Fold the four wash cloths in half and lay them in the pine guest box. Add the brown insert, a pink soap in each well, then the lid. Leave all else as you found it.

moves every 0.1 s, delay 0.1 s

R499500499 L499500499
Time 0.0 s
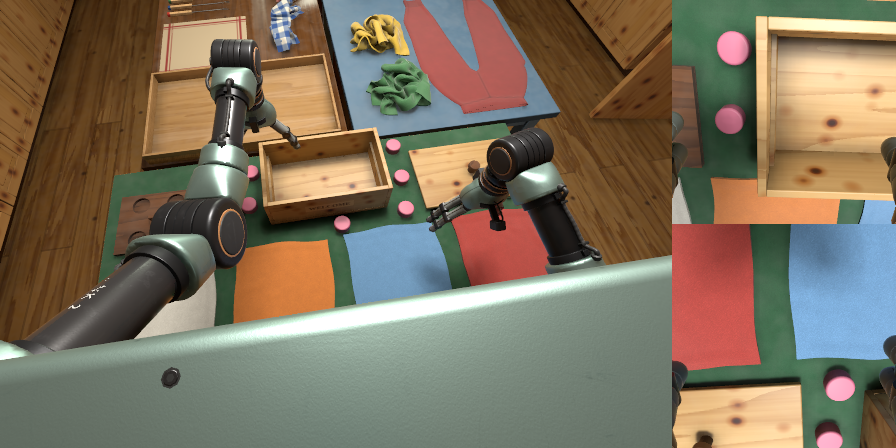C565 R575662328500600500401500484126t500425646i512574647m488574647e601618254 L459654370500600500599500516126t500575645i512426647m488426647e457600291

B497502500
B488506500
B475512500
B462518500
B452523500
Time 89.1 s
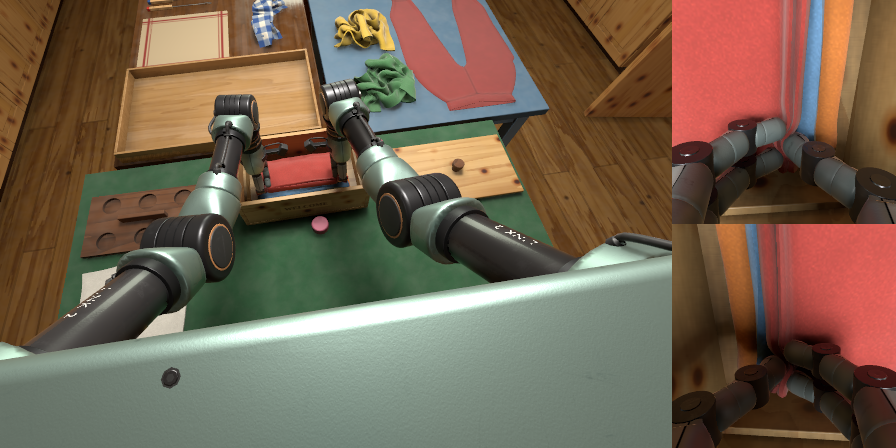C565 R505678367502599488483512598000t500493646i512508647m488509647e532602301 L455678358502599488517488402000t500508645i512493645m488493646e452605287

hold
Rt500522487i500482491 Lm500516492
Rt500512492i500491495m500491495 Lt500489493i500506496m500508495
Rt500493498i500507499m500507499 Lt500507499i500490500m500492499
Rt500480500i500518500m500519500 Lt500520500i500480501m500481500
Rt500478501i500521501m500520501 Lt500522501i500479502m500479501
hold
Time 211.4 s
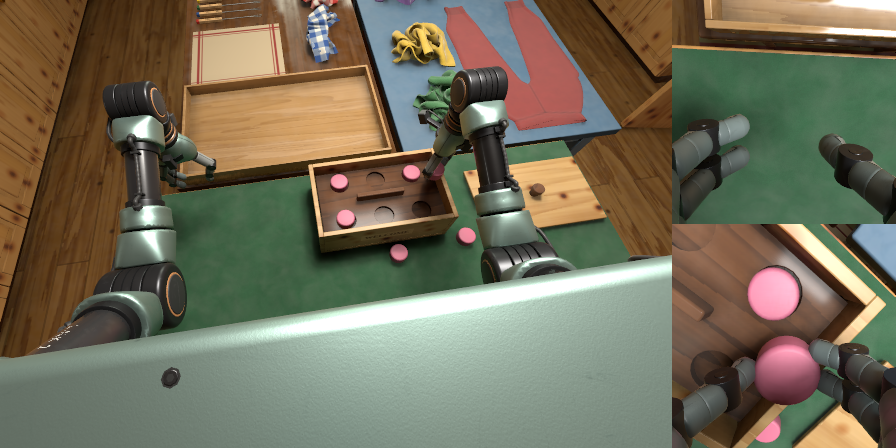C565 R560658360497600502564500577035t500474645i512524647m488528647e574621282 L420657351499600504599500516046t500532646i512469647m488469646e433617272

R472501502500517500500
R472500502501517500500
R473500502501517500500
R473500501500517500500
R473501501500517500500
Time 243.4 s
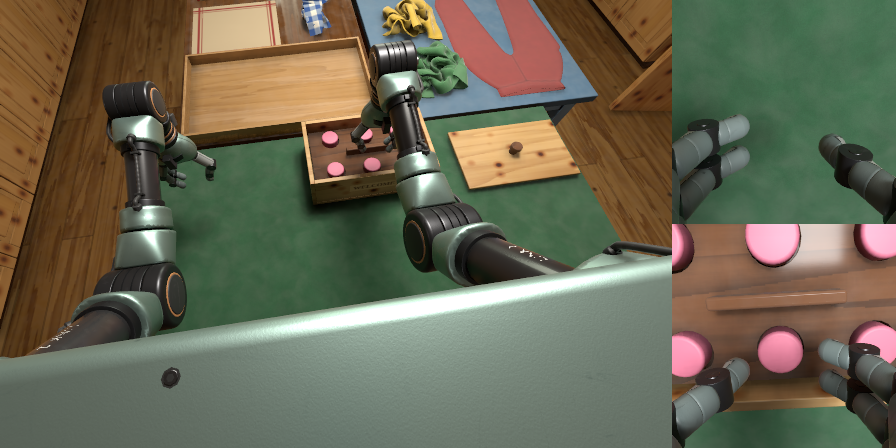C565 R527656374499600504599500516046t500468646i512531647m488531647e543612295 L420657351499600504599500516046t500532646i512469647m488469646e433617272

B509487500
R501501500 B518474500
B527462500
B531456500
B532454500
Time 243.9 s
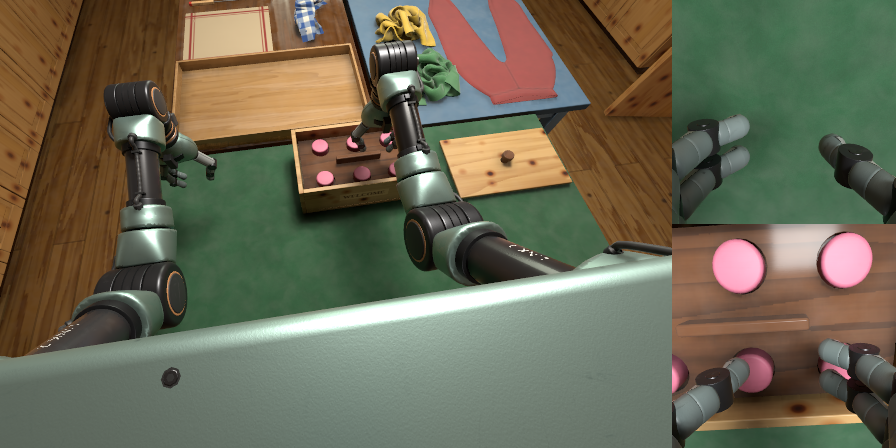C565 R528656375500600504599500516046t500468646i512531647m488531647e543612295 L420657352500600504599500516046t500532646i512469647m488469646e433617271

B529458500
B522469500
B513482500
hold
hold
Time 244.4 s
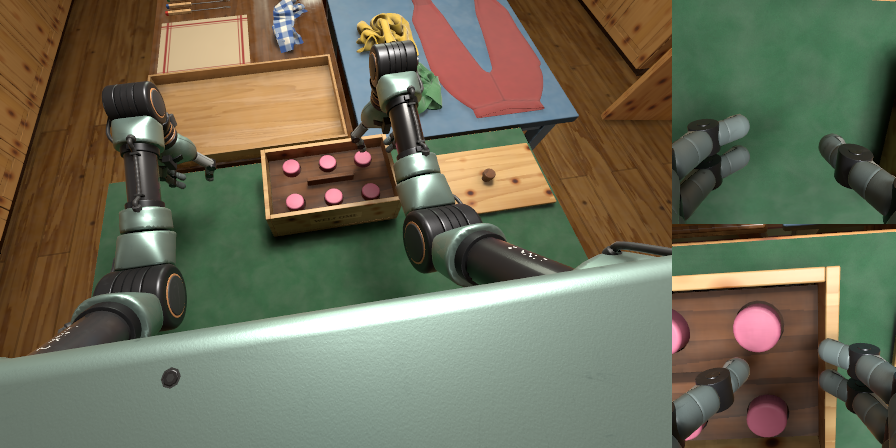C565 R526657373499600504599500516046t500468646i512531647m488531647e541612293 L419657350499600504599500516046t500532646i512469647m488469646e431617270

hold
hold
hold
hold
hold
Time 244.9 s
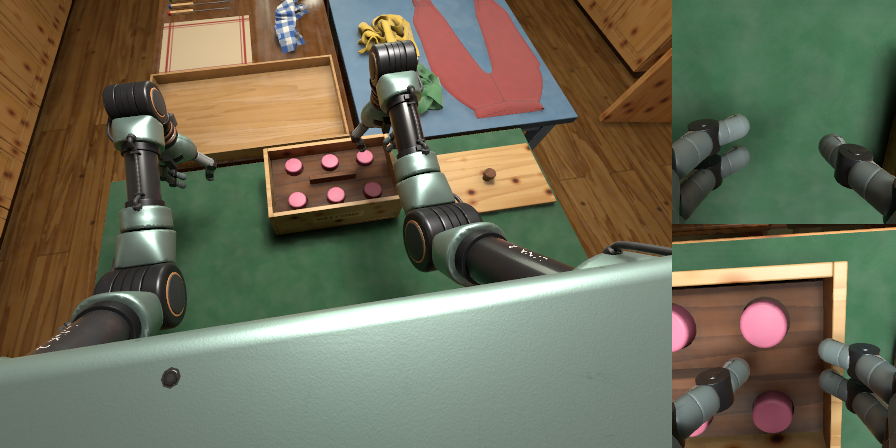C565 R527656374499600504599500516046t500468646i512531647m488531647e543612295 L420657351500600504599500516046t500532646i512469647m488469646e433617272

hold
hold
hold
R510501499t500497500i500503500m500503500
R521501499
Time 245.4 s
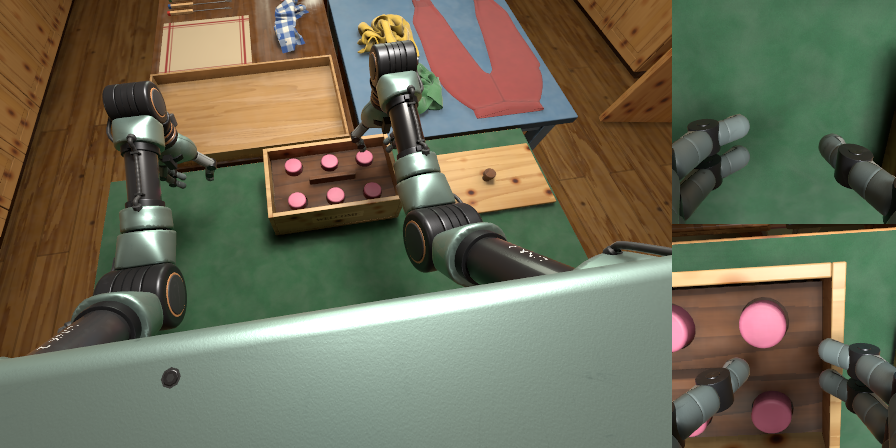C565 R527656374499600504599500516046t500468646i512531647m488531647e544612295 L420657351500600504599500516046t500532646i512469647m488469646e433617272

R532501498499500500500i500503500
R539501498
R543502498498500500500
R543502498
R542503498
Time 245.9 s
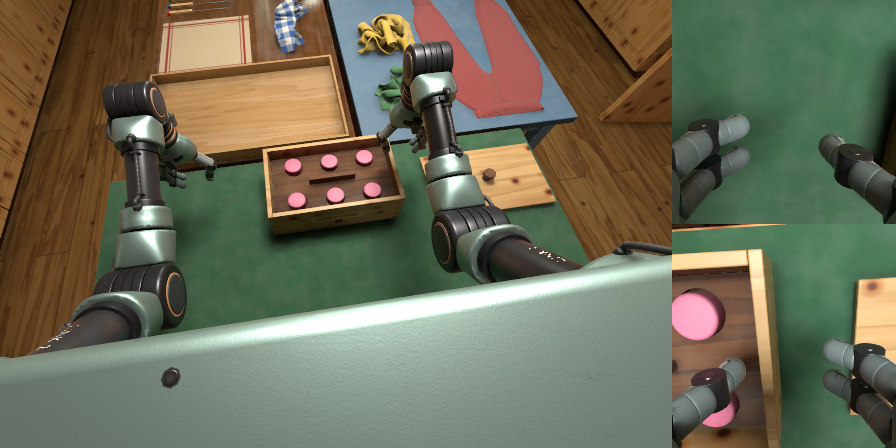C565 R545657374500600502599500516051t500465645i512534646m488534647e555614295 L420657351500600504599500516046t500532646i512469647m488469646e433617272

R542503498499500500500
R542503498
R541503498499500499500
R542504498
R543505498
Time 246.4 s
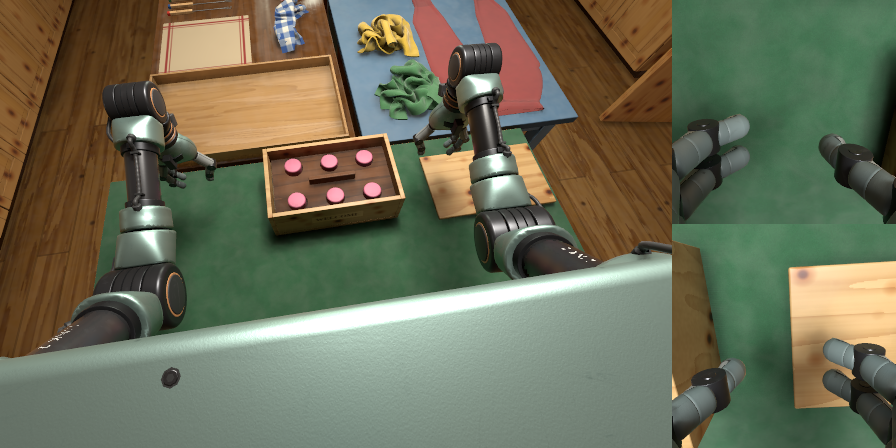C565 R564658373500600501599500516051t500465645i512534646m488534647e571614295 L420657351500600504599500516046t500532646i512469647m488469646e433617272

R545506498
R544507499
R543508499
R543509499500500500500
R541511498
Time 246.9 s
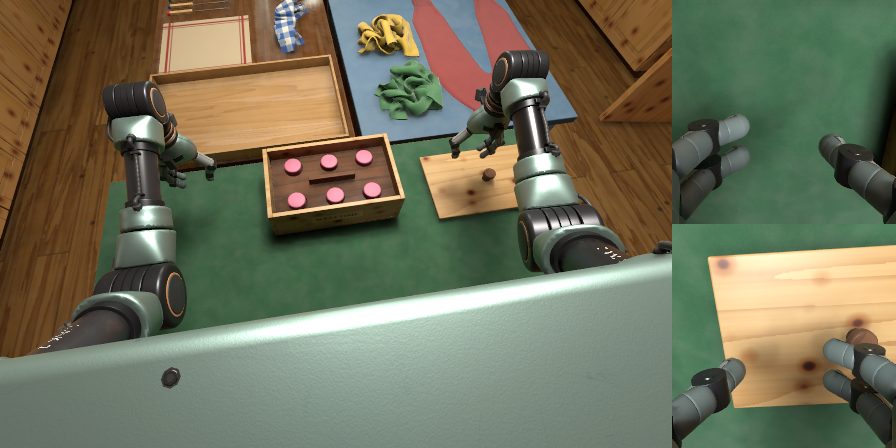C565 R588661373500600500599500516051t500465645i512534646m488534647e586611294 L419657351499600504599500516046t500532646i512469647m488469646e433617272

R538512499
R534516498
R531519499
R521519499
R514517499
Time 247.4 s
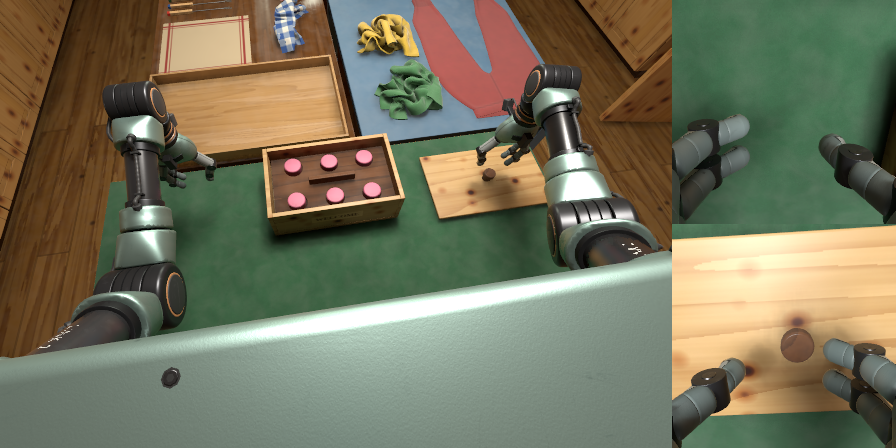C565 R606669373500600500599500516051t500465645i512534646m488534647e594606294 L419657351499600504599500516046t500532646i512469647m488469646e433617272

R506510498
hold
R499500499
hold
R499501499
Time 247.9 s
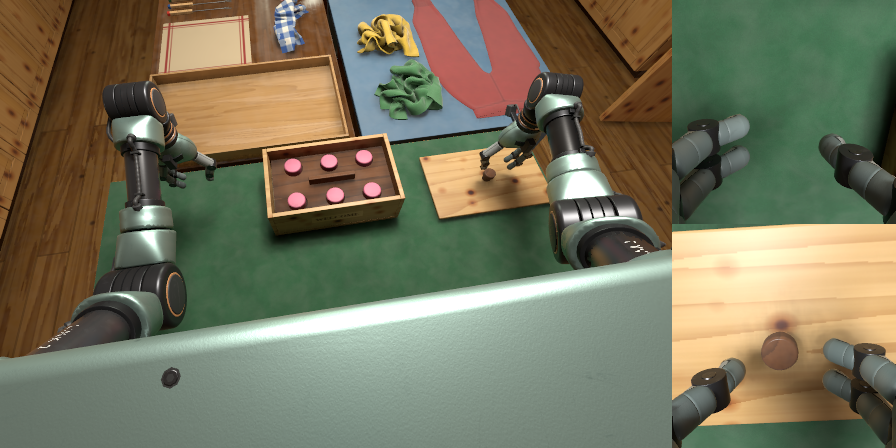C565 R609673373500600500599500516051t500465645i512534646m488534647e595605295 L419657351499600504599500516046t500532646i512469647m488469646e433617272

R499505499
R498510498
R497515497
R497518497
R497520498
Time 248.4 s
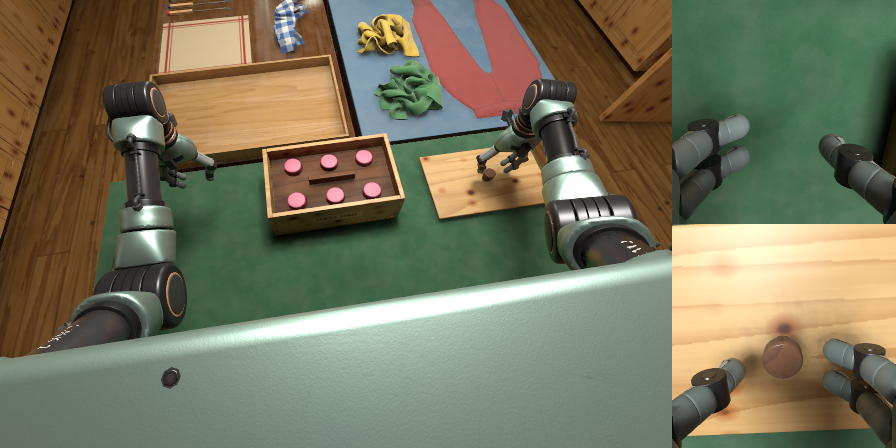C565 R608677373500600500599500516051t500465645i512534646m488534647e593606295 L419657351499600504599500516046t500532646i512469647m488469646e433617272

R498520499
R499516499
R500512499
R500505499
hold
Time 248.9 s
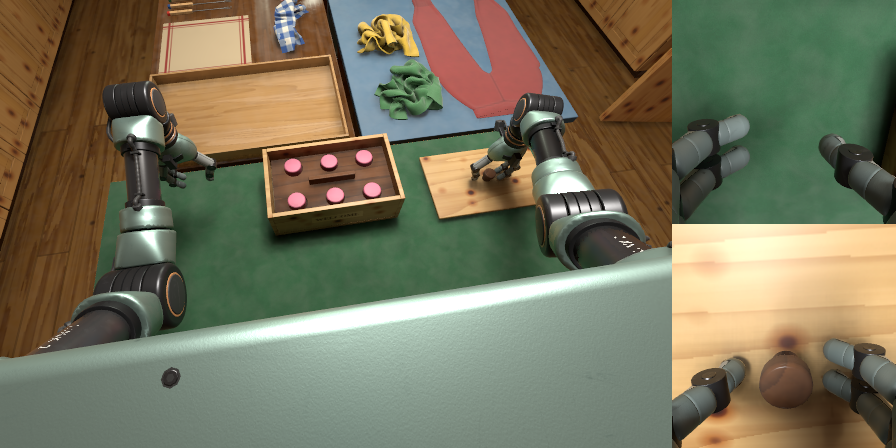C565 R608685373500600500599500516051t500465645i512534646m488534647e591606297 L420657351499600504599500516046t500532646i512469647m488469646e433617272

hold
Rt500504500i500496500m500496500
Rt500505500i500495500m500495500
Rt500505500i500495500
Rt500505500i500495500m500495500
Rt500505500i500495500m500495500
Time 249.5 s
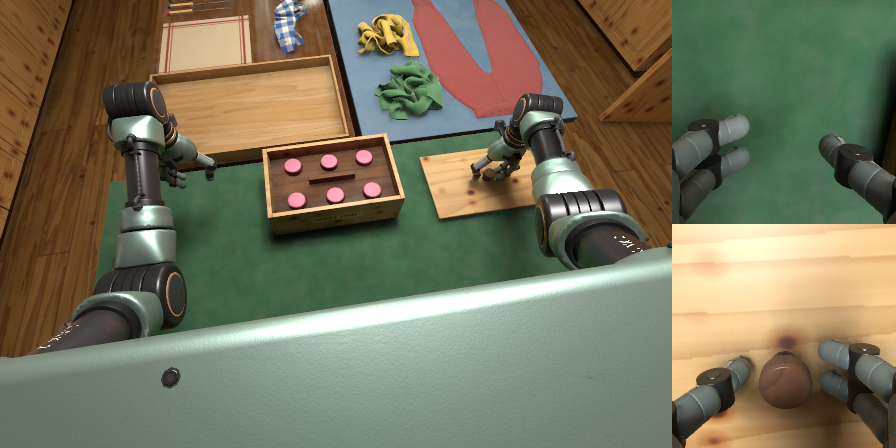C565 R608685373500600500599500516044t500469646i512530647m488531647e590606298 L420657351499600504599500516046t500532646i512469647m488469646e433617272

Rt500505500i500495500m500495500
Rt500505500i500495500m500495500
Rt500505500i500495500m500495500
Rt500505500i500495500m500495500
Rt500505500i500495500m500495500
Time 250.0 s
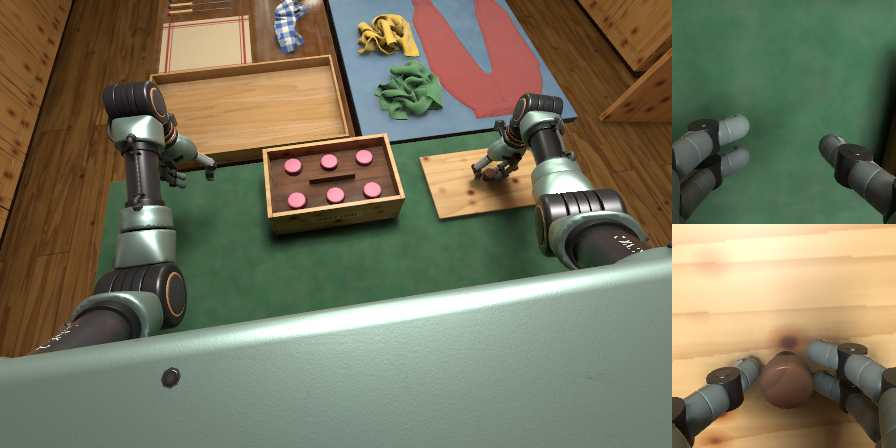C565 R608685373500600500599500516031t500476646i512523647m488525647e591606298 L420657351499600504599500516046t500532646i512469647m488469646e433617272

Rt500505500i500495500m500495500
Rt500505500i500495500m500495500
Rt500506500i500495500m500495500
Rt500506500i500495500m500495500
Rt500502500i500499500m500499500
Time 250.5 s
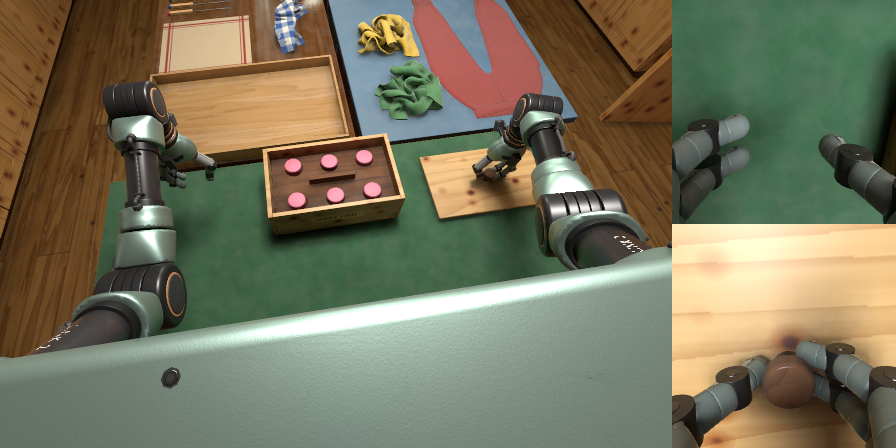C565 R608685373500600500599500516019t500481646i512516647m488519647e591606298 L420657351499600504599500516046t500532646i512469647m488469646e433617272

Rt500505498i500497499m500497499
Rt500508497i500495498m500494498
Rt500510496i500494497m500493497
hold
Ri500494498m500492498
Rt500509497
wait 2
R501500499
R501497499
R501494499
R500490499
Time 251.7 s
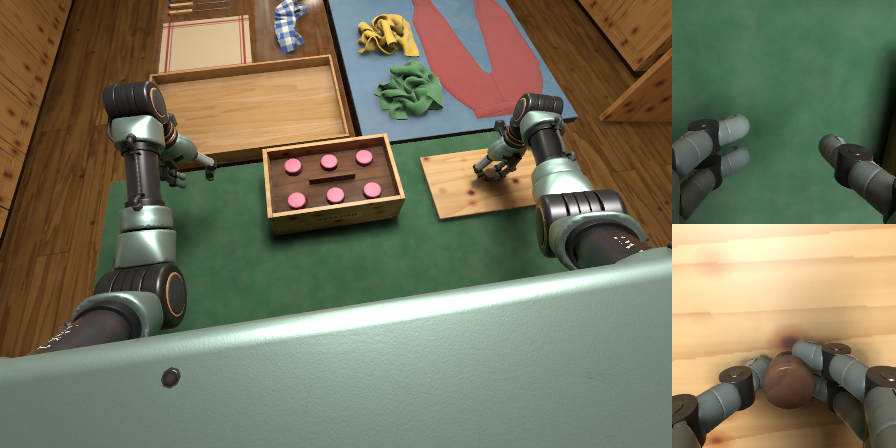C565 R608685372500600500599500516015t500483646i512514646m488518647e590606297 L419657351499600504599500516046t500532646i512469647m488469646e433617272

R499488499
R499489499
R499490499
R499492499
hold
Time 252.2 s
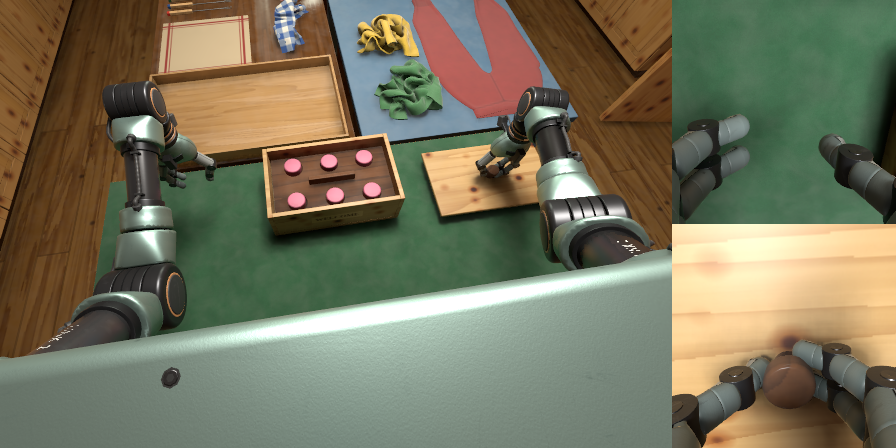C565 R608680372500600500599500516015t500483646i512514646m488518647e592606295 L419657351499600504599500516046t500532646i512469647m488469646e433617272

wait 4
R498498499
hold
R498498499
hold
hold
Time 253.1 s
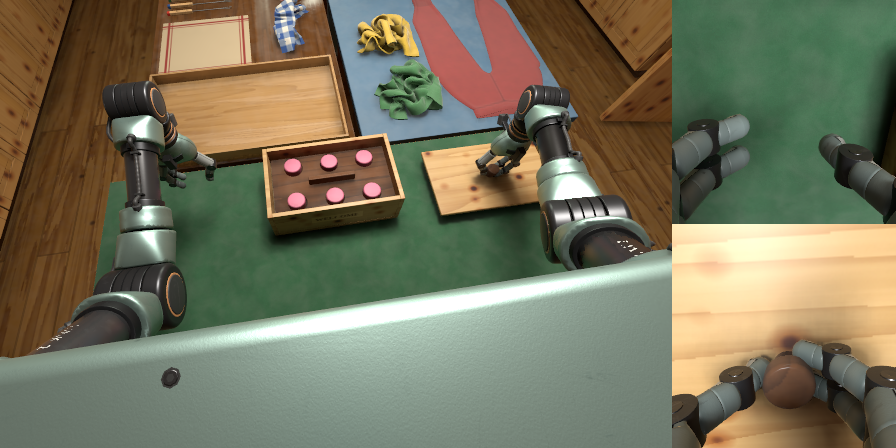C565 R607680372500600500599500516015t500483646i512514646m488518647e592606295 L419657351499600504599500516046t500532646i512469647m488469646e433617272

R499491498
R499484499
R498477499
R496474499
R495472499
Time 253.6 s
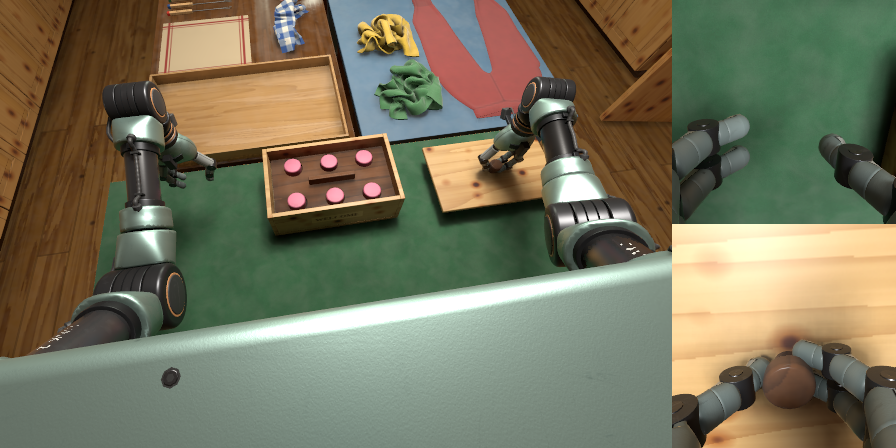C565 R607673372500600500599500516015t500483646i512514646m488518647e593607294 L419657351499600504599500516046t500532646i512469647m488469646e433617271

R495474500
R493478500
R491479501
R487480501
R482480501
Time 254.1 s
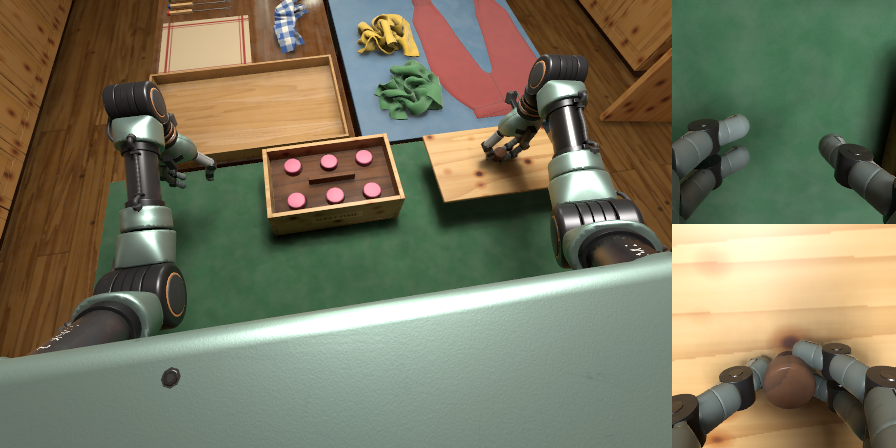C565 R604662373500600500599500516015t500483646i512514646m488518647e595606293 L419657351499600504599500516046t500532646i512469647m488469646e433617272

R477482500
R475484500
R473486500
R473489501
R474493501m500491497
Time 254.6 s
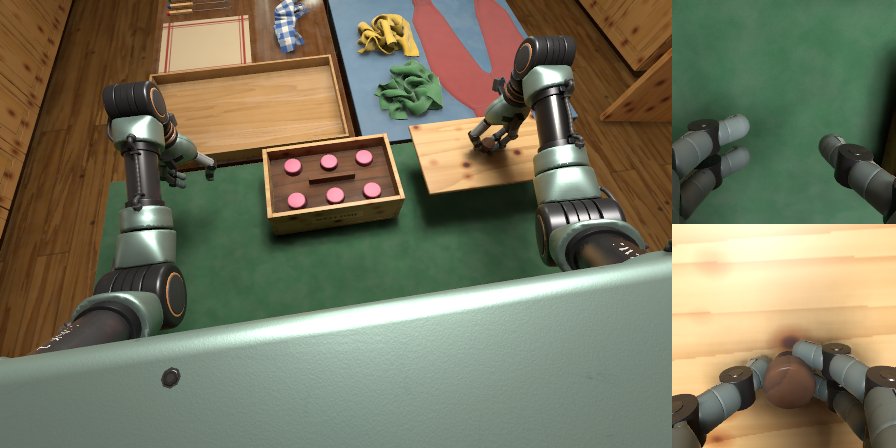C565 R593655374500600500599500516015t500483646i512514646m488518647e591608294 L419657351499600504599500516046t500532646i512469647m488469646e433617272

R475496500
R475497500
R476497500
R476498500
R475498500
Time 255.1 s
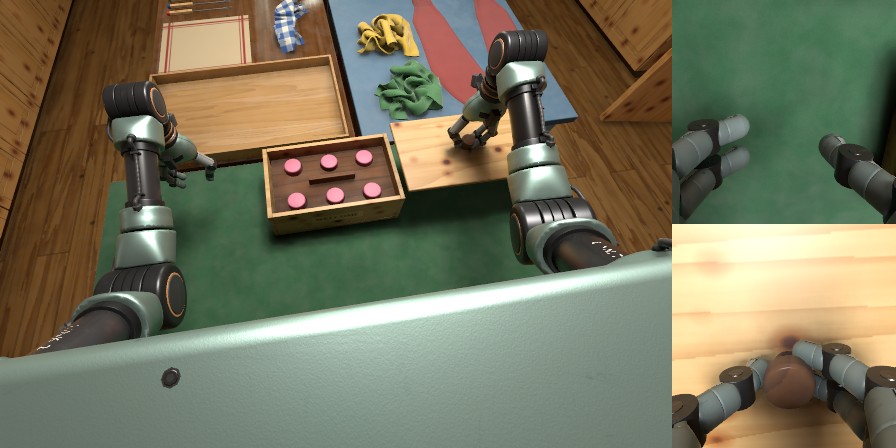C565 R580653375500600500599500516015t500483646i512514646m488518647e583610296 L420657351499600504599500516046t500532646i512469647m488469646e433617272

R475498500
R476498500
R475498499
R475498499
R475498499
